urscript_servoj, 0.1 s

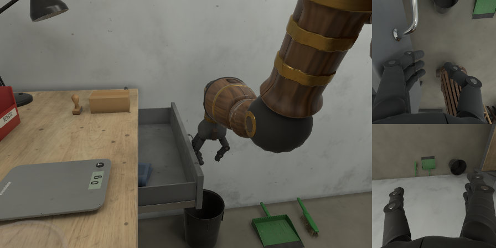R joints 53 0 62 0 -114 -90, 699 -237 454, 0 0 -100, 0 100 0, 126, tips 0 -75 145, 23 74 147, 0 74 147, -23 74 147. L joints 16 -3 69 -4 -81 83, 557 215 144, 8 2 -100, -13 -99 -3, 41, tips 0 30 144, 23 -28 146, 0 -28 147, -23 -26 147. Torso joints 916. Camera -113 424 585, 89 -17 -42, -18 -98 2
servoj([0.9196, 0.0001, 1.0735, -0.0003, -1.9935, -1.5709]) # right
rq_move(0) # right
set_thumb([0.000, -0.075, 0.145]) # right
set_index([0.023, 0.074, 0.147]) # right
set_middle([0.000, 0.074, 0.147]) # right
set_ring([-0.023, 0.074, 0.147]) # right
servoj([0.2842, -0.0520, 1.2087, -0.0746, -1.4143, 1.4563]) # left
rq_move(173) # left
set_thumb([0.000, 0.030, 0.144]) # left
set_index([0.023, -0.028, 0.146]) # left
set_middle([0.000, -0.028, 0.147]) # left
set_ring([-0.023, -0.026, 0.147]) # left
set_torso([0.916])

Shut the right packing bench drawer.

servoj([0.9192, -0.0018, 1.0748, -0.0023, -1.9942, -1.5703]) # right
servoj([0.2689, -0.0426, 1.2045, -0.2243, -1.3712, 1.4364]) # left
rq_move(172) # left
set_thumb([0.000, 0.030, 0.145]) # left
set_ring([-0.023, -0.034, 0.147]) # left
